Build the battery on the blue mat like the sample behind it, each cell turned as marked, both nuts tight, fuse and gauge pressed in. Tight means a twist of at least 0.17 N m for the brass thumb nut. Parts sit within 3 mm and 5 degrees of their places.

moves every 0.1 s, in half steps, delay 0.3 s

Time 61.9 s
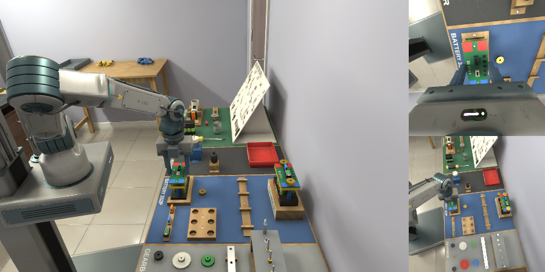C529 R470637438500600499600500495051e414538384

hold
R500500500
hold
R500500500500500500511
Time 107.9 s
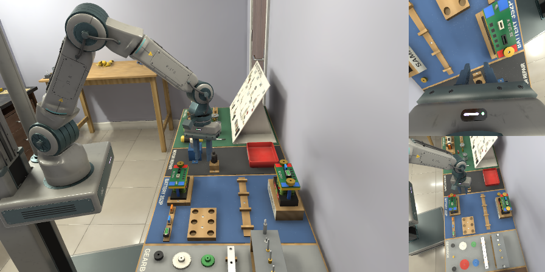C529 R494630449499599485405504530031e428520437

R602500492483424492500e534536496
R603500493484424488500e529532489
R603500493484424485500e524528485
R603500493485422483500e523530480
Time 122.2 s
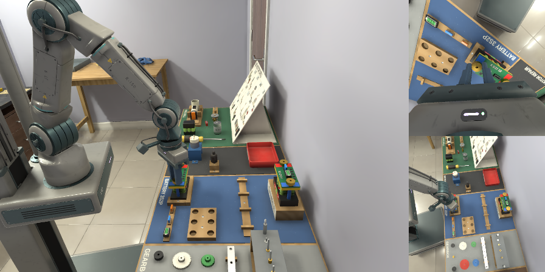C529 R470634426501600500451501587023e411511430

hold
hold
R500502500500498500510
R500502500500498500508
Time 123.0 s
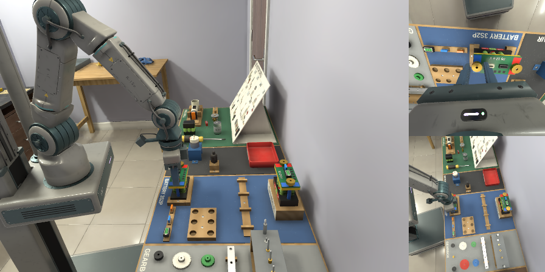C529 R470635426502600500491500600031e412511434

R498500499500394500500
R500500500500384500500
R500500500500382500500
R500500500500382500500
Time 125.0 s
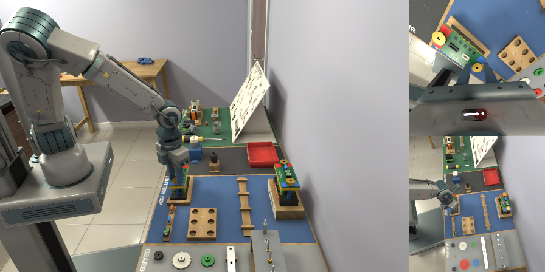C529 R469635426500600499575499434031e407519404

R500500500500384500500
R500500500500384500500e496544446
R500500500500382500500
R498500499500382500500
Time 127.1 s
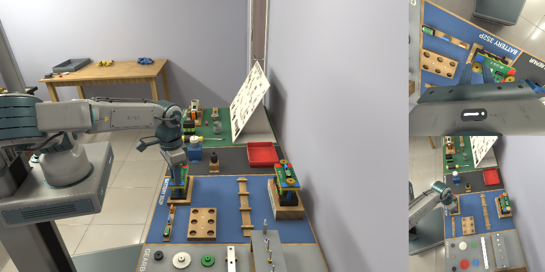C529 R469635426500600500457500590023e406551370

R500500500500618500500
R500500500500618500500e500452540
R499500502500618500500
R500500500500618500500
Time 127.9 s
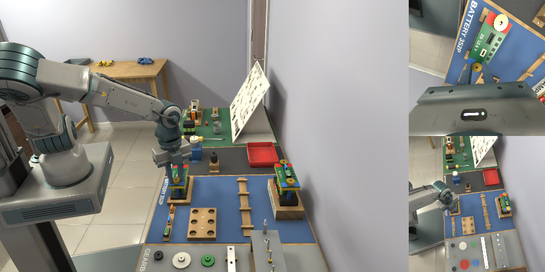C529 R469635426500600499593500536023e405532385

R500500500499618502500
R500500500500618500500
R500500500500618500500e508474549
R500500500502618501500
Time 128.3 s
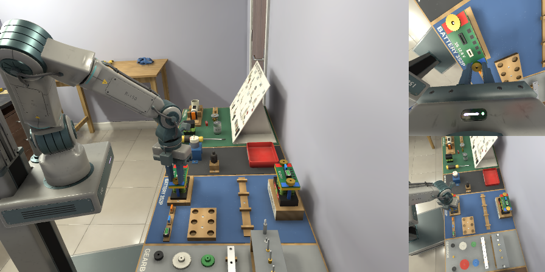C529 R469635426500600499587499450024e406524396

R500500500502618501500
R500500500500618500500
R500500500500616500500e506488538
R500500500500616500500
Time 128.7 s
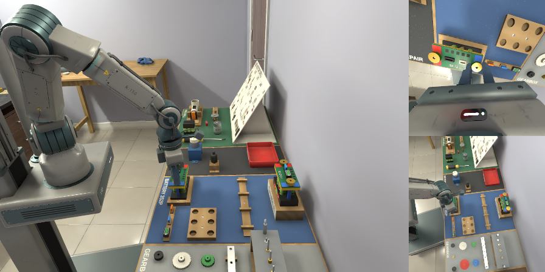C529 R469635426500600499516499401024e408517407

R500500500500618500500
R500500500502618501500
R500500500502618501500e505494529
R500500500500618500500
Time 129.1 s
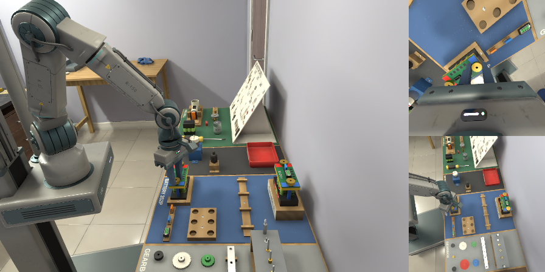C529 R469635426501600499442500418023e409514417

R500500500500618500500
R500500500500616500500e505496524
R500500500500616500500
R500500500500618500500
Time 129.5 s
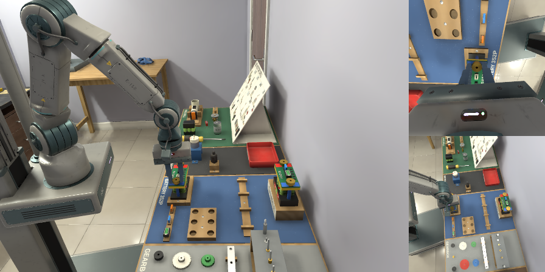C529 R470635426501600500400501504023e410512424

R500500500500618500500
R500500500500618500500e506498522
R500500500500596500500
R500500500500550500500
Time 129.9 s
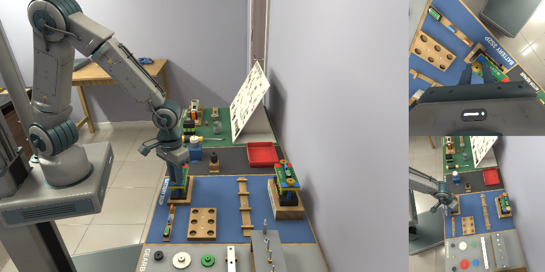C529 R470635427501600500440501580023e411511430

hold
hold
R500500500500500500510
R500500500500500500508
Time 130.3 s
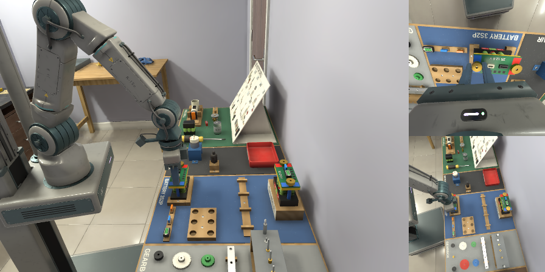C529 R470635427502600500491500600023e412511434

R500500500500494500500
R498500499500454500500
R498500499500410500500
R500500500500388500500
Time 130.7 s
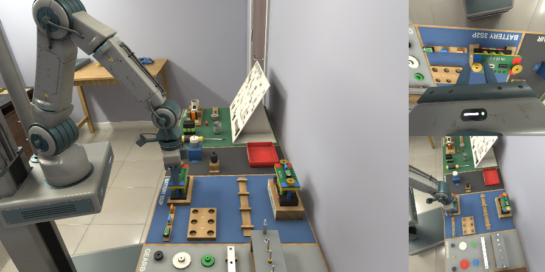C529 R470635427502600500491500600032e412511434

R500500500500382500500e496504469
R500500500500382500500
R500500500500382500500
R502500501500382500500
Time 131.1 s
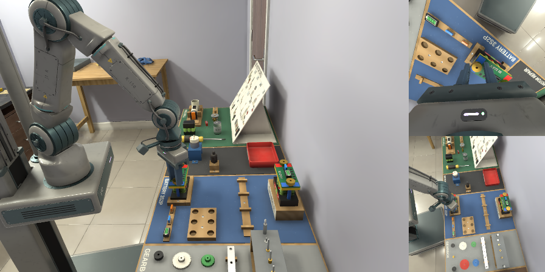C529 R470635426501600500440501580031e411511431

R500500500500382500500e496508466
R500500500500382500500
R500500500500384500500
R502500501500384500500e495510464
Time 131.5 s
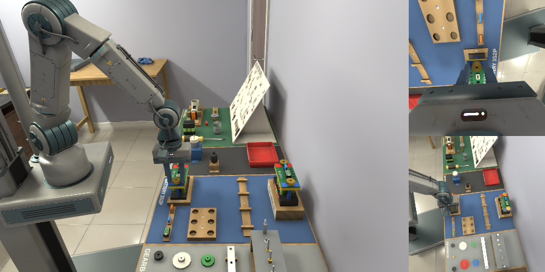C529 R470635427501600500400501492031e410512425

R500500500500382500500
R501500498500382500500
R500500500500382500500e494516458
R499500502500382500500
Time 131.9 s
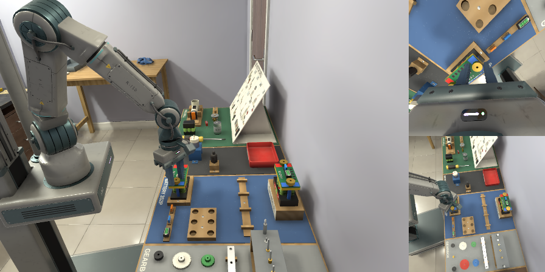C529 R469635427500600500443500418031e409514418

R500500500500384500500e494522452
R500500500498384499500
R500500500500382500500e495528448
R499500502500382500500
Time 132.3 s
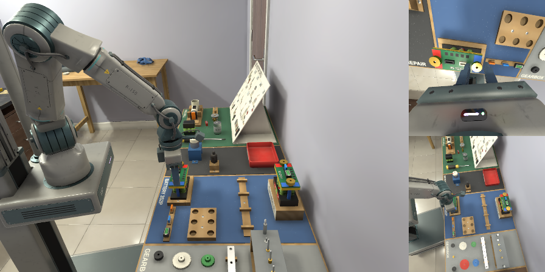C529 R469635426500600499527499404031e408517409

R500502500500382500500e495536444
R500502500500382500500
R500500500500382500500e497542445
R500500500500382500500
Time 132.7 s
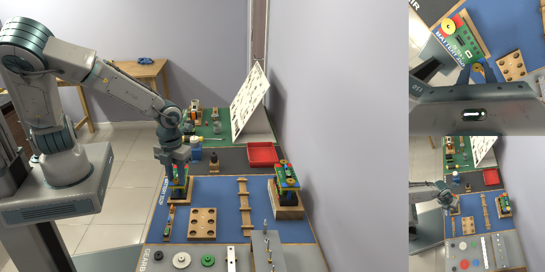C529 R469635426500600499592500460031e407523398

R499500502500384500500e498546450
R499500502500384500500
R500500500500382500500
R500500500501382498500e500552457
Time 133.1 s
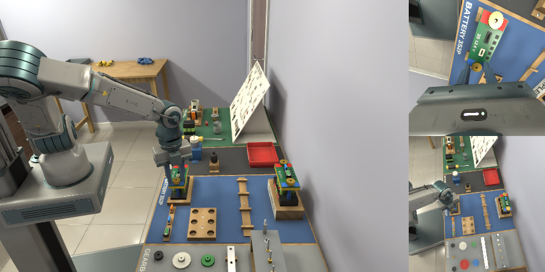C529 R469635426500600499589501546031e406532386

R500502500501382498500
R498502499498382499500e502552464
R500500500498388499500
R500500500500426500500
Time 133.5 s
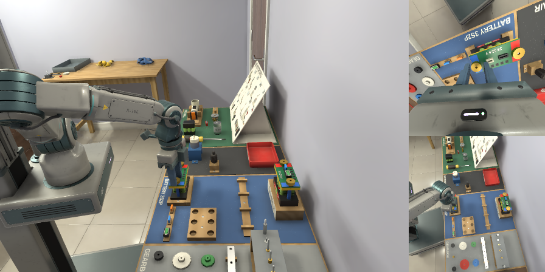C529 R469635427500600500520500598031e406542376

hold
hold
hold
R500500500500500500481
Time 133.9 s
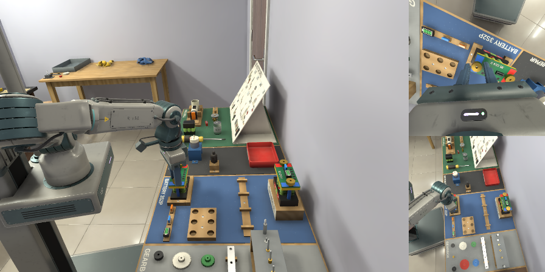C529 R469636426500600500456500590031e406551370

hold
hold
hold
R500500500500506500500
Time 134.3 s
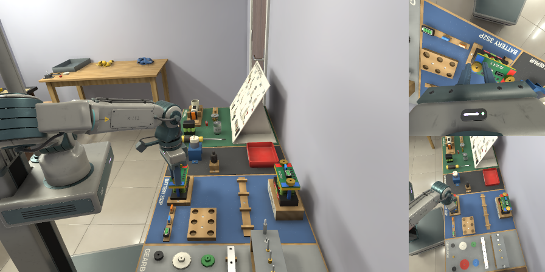C529 R469636426500600499456501590024e406551370

R500500500500544500500
R500500500500590500500e499466522
R499500502500614500500
R499500502502618501500
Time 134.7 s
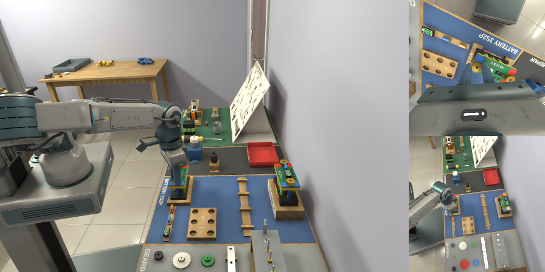C529 R469636426500600500457500590024e406551370

R499500502502618501500e500454536
R499500502500618500500
R499500502500618500500
R500500503502618501500e502456547
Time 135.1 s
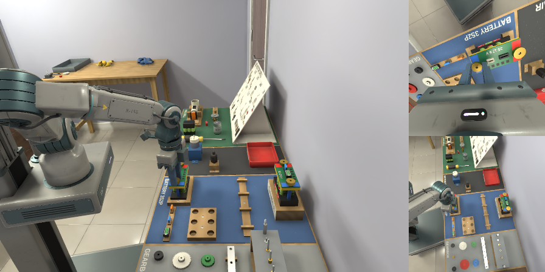C529 R469636426500600499542501591024e406542376

R502500501502618501500
R502500501500618500500e502460550
R502500501500616500500
R502500501500616500500
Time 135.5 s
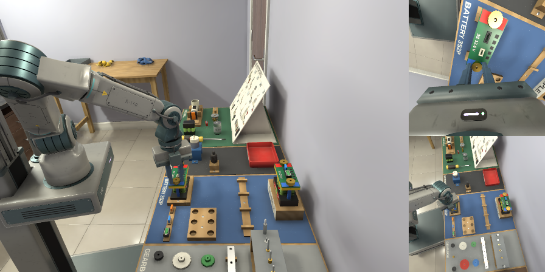C529 R469636426500600499597500524024e406531386

R502500501500618500500e507466553
R502500501500618500500
R500500500500618500500
R500500500500618500500e506478545
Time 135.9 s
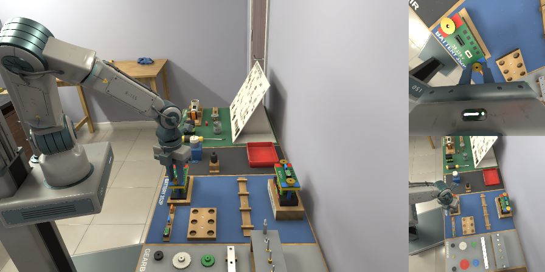C529 R469635426500600499581499441024e407523398

R500500500502618501500
R500500500502618501500
R500500500500618500500
R500500500500616500500e503490535
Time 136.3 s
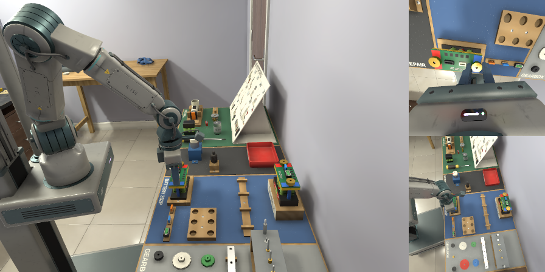C529 R469635426500600499505499400024e408517408

R500500500500616500500
R500500500500618500500
R500500500500618500500e504492531
R500500500500618500500
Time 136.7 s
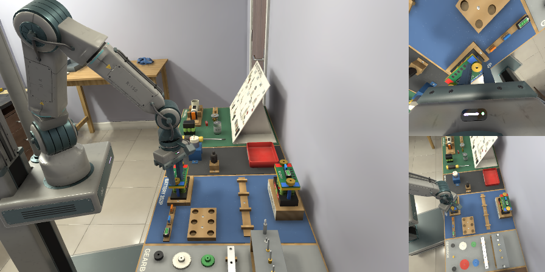C529 R469635426500600499426500433024e409514418

R500500500500618500500
R500500500500618500500
R500500500500616500500e503494522
R500500500500616500500
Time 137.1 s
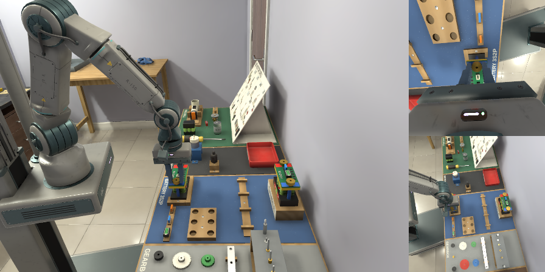C529 R470635426501600500401501515024e410512425

R500500500500618500500
R500500500500612500500
R500500500500574500500
R500500500500528500500
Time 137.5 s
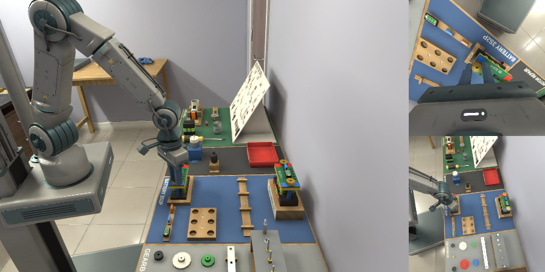C529 R470635427501600500449500586024e412511431

hold
hold
R500500500500500500510
R500500500500500500507
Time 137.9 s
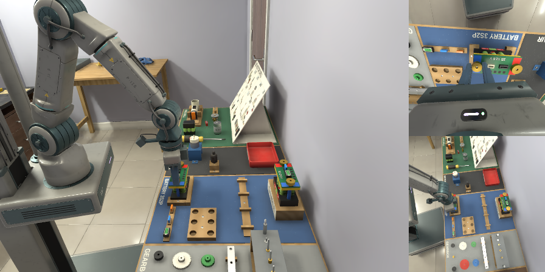C529 R470635427501600500491500600024e412511435

hold
hold
R500500500500476500500e497500488
R500500500500430500500
R498500499500396500500
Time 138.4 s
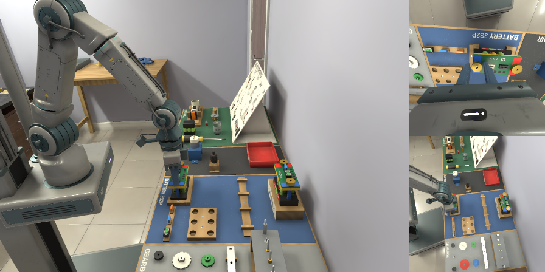C529 R470635427501600500491500600031e412511435

R500500500500384500500
R500500500500382500500
R500500500500380500500e494504468
R500500500500380500500
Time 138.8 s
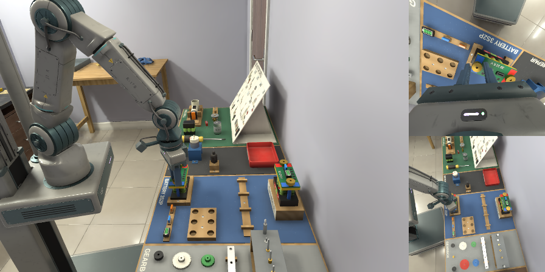C529 R470635426501600500448501586031e412511431

R500498500500382500500
R500498500500382500500
R500500500500382500500e495510464
R500502500500382500500
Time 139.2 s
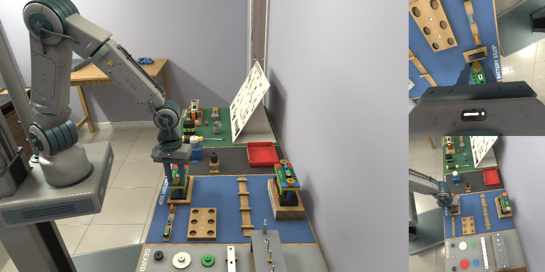C529 R470635427501600500403501524031e411512425

R500500500500382500500
R500500503500382500500e494514458
R502500501500382500500
R500500497500382500500
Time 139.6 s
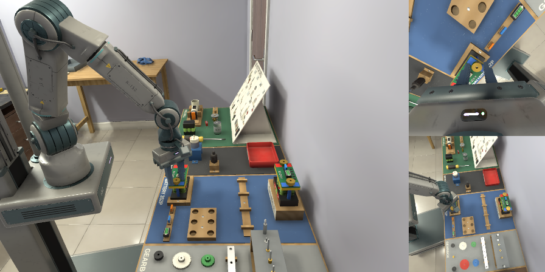C529 R469635426501600499427500431031e409513418

R500500500500382500500e495520454
R499500502500382500500
R500500500500382500500e495528448
R500500500498382499500
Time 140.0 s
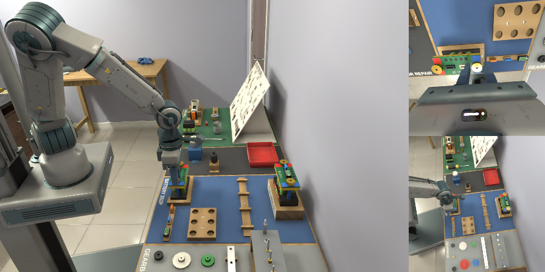C529 R469635426500600499508499400031e408517409

R500500500498382499500e497534445
R499502502500380500500
R500502500500380500500
R500500500500382500500e496544449
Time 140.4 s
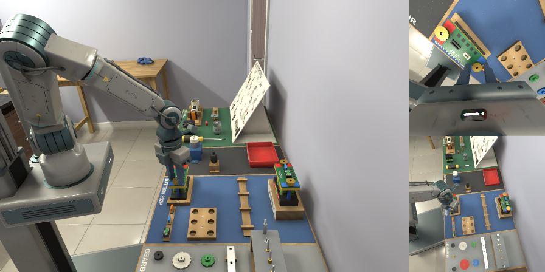C529 R469635426500600499576499435031e407522399

R499500502500382500500
R498500499500382500500e498550450
R500500500498382499500
R500500500498382499500e502552458
